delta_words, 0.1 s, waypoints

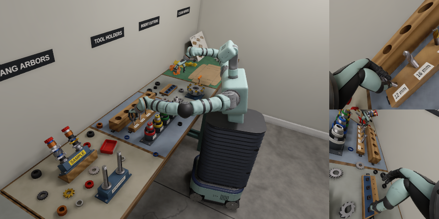R 180 800 1850, 0 100 0, -96 0 -29, 62, tips 13 2 105, 20 77 105, 6 77 105. L -162 929 1277, 0 100 0, 89 0 -46, 3, tips 13 -30 104, 20 -44 106, 5 -47 105. Base. Camera 1002, 3 55 84, 100 -6 0

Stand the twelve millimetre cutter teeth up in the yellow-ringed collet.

R up 1 away 1 tipaway 0 open 1t500499500i500501500m500500500 L up 30 close 3t501489496i498505498m500505498 B500500500
